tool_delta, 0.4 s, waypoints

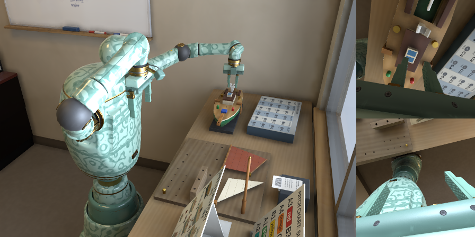R -132 522 989, 0 100 0, -32 0 -95, 110. L 300 763 1689, -1 100 -7, 98 -1 -18, 29. Base. Camera 1800, 0 50 87, 100 1 0

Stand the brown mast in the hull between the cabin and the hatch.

R500500500 L441505516495464479500 B500500500
